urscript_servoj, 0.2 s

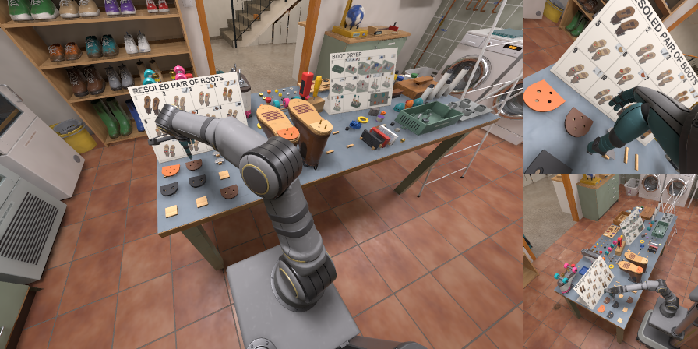R joints -11 25 21 78 -39 51 52, 574 194 112, 1 0 -100, 99 -13 1, 70, tips 13 -3 105, 18 80 105, 3 81 105. Torso joints 385. Base. Head -22 50. Camera 11 130 553, 60 -24 -77, -37 -93 0
servoj([-0.1877, 0.4436, 0.3589, 1.3593, -0.6729, 0.8932, 0.9130])
rq_move(32)
set_thumb([0.013, -0.003, 0.105])
set_index([0.018, 0.080, 0.105])
set_middle([0.003, 0.081, 0.105])
set_torso([0.385])
set_base([0.000, 0.000, 0.0000])
set_head([-0.3823, 0.8721])

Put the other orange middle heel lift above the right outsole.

servoj([-0.3410, 0.6158, 0.3269, 1.1869, -0.7629, 0.9532, 1.0415])
set_thumb([0.013, -0.002, 0.105])
set_base([0.000, 0.000, -0.0001])
set_head([-0.3824, 0.8709])
